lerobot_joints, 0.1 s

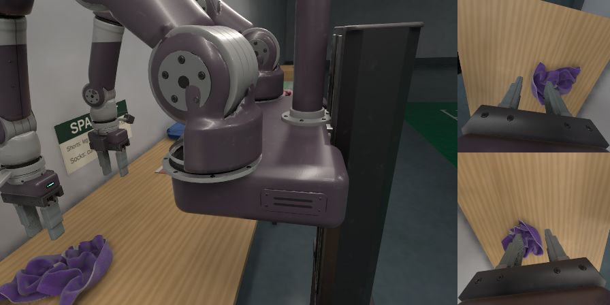R joints -8 53 3 103 0 21 -82, 467 -131 1049, 1 0 -100, -100 0 -1, 45. L joints -7 41 22 98 0 19 -83, 444 146 1051, 1 0 -100, 100 0 1, 45. Torso joints 935. Base. Camera -49 523 1401, 24 -89 -38, -97 -24 -5
{"right_j1.pos": -8.2, "right_j2.pos": 53.1, "right_j3.pos": 2.9, "right_j4.pos": 103.0, "right_j5.pos": -0.1, "right_j6.pos": 20.5, "right_j7.pos": -81.6, "right_grip.pos": 48, "left_j1.pos": -6.5, "left_j2.pos": 41.0, "left_j3.pos": 21.6, "left_j4.pos": 98.4, "left_j5.pos": -0.3, "left_j6.pos": 18.6, "left_j7.pos": -83.2, "left_grip.pos": 48, "t1.pos": 935.1, "forward.pos": 0.0, "left.pos": 0.0, "turn_left.pos": 0.0}

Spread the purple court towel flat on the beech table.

{"right_j1.pos": -7.9, "right_j2.pos": 54.4, "right_j3.pos": 1.2, "right_j4.pos": 98.9, "right_j5.pos": -0.4, "right_j6.pos": 24.8, "right_j7.pos": -81.3, "right_grip.pos": 48, "left_j1.pos": -5.7, "left_j2.pos": 41.9, "left_j3.pos": 19.9, "left_j4.pos": 95.7, "left_j5.pos": -0.4, "left_j6.pos": 21.9, "left_j7.pos": -83.9, "left_grip.pos": 48, "t1.pos": 935.1, "forward.pos": 0.0, "left.pos": -0.1, "turn_left.pos": 0.0}
